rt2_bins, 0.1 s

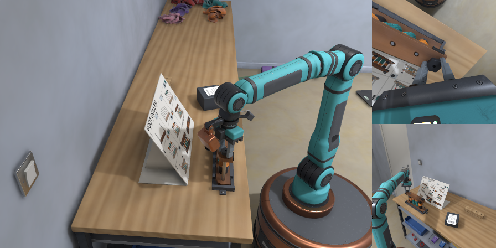R 407 462 1018, 0 0 -100, -85 53 0, 32. Base. Camera 178 1403 1824, 31 -75 -58, -93 -38 0

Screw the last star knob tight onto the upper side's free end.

0 129 128 128 128 128 86 255 128 128 128
